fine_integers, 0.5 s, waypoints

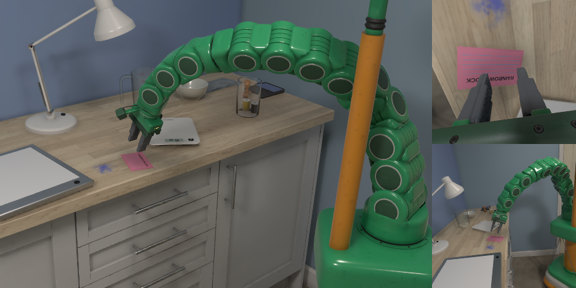R 218 735 70, 28 33 -90, 59 69 43, 36. Camera -1338 377 793, 91 7 -41, 10 -99 5
21848,73548,6978,10100,27407,6181,3597

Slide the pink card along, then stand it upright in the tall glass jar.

24895,76034,2595,10072,27307,6267,3597
